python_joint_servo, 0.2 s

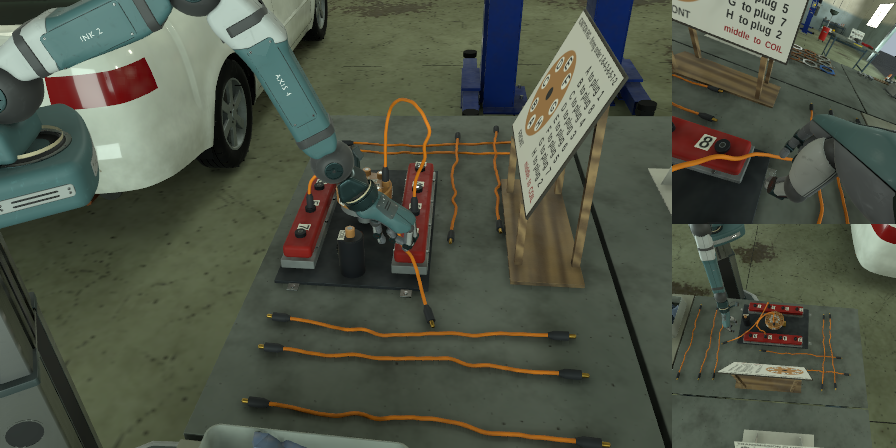R joints 19 63 95 -9 36, 637 -168 976, 13 33 -94, 66 -73 -17, 20, tips 15 23 124, 15 71 125, 7 43 75. Torso joints 890. Base. Camera 176 -1024 1660, 31 78 -55, 91 -42 -7
arm.servo_j([0.337, 1.091, 1.651, -0.162, 0.627])
arm.gripper.move(0.020)
arm.move_thumb(0.015, 0.023, 0.124)
arm.move_index(0.015, 0.071, 0.125)
arm.move_middle(0.007, 0.043, 0.075)
torso.move(0.890)
base.move(0.000, 0.000, 0.000)

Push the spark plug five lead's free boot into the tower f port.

arm.servo_j([0.342, 1.020, 1.735, -0.181, 0.569])
arm.gripper.move(0.015)
arm.move_thumb(0.015, 0.026, 0.123)
arm.move_index(0.015, 0.067, 0.125)
